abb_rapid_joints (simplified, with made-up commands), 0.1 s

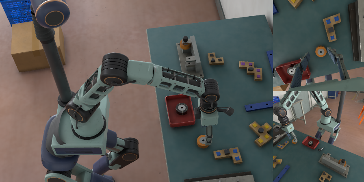R joints 29 26 28 97 -14 61 -4, 522 -65 886, 0 0 -100, 12 -99 0, 74. Torso joints 221. Base. Camera 393 -1028 2455, -8 60 -80, 100 4 -7
MoveAbsJ [28.9,25.9,27.9,96.5,-13.7,60.8,-3.6], v10, fine, tool0;
g_MoveTo 74.4;
Set_torso [221.4];
Set_base [0.0,0.0,0.0];

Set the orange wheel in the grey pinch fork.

MoveAbsJ [29.8,26.0,28.0,97.4,-13.3,59.9,-5.0], v40, fine, tool0;
